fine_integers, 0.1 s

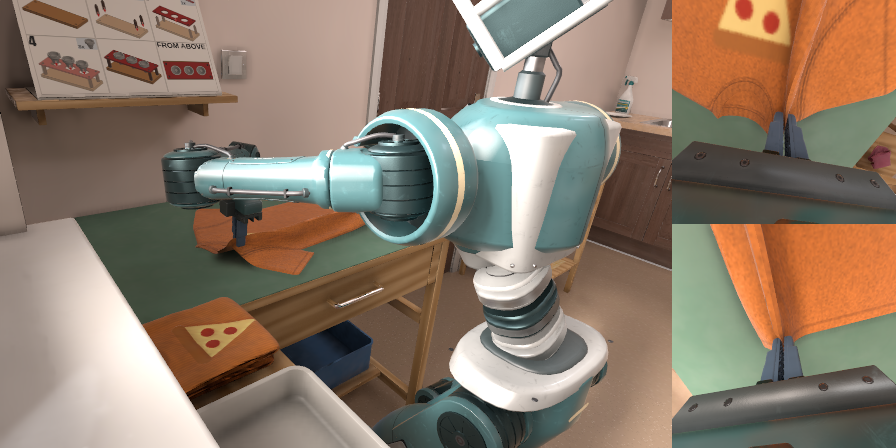R 592 -199 55, 9 1 -100, 99 11 9, 3. L 541 231 54, 9 2 -100, -99 -11 -9, 5. Base. Camera -337 637 516, 72 -57 -39, -60 -80 7
59228,-19924,5501,20520,23011,1034,340,54108,23056,5396,-22871,20480,-813,471,0,0,0

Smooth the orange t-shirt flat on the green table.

59826,-19914,7099,20380,22845,1399,0,54589,23150,7025,-22690,20320,-1101,614,-2,0,0
